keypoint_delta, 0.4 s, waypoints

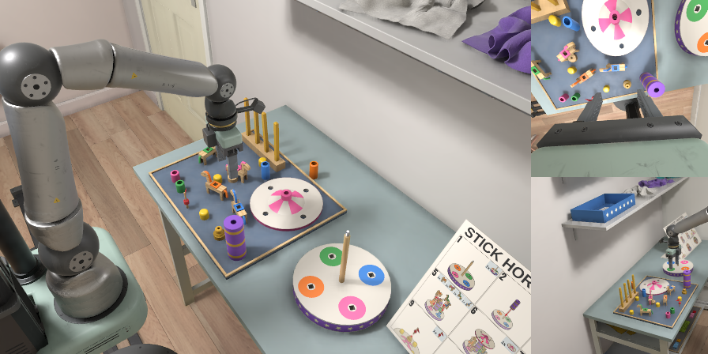R -116 710 845, 0 100 0, 44 0 -90, 64. Camera 1708, -2 67 75, 100 3 0

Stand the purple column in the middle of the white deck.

R512568395513502504493500496
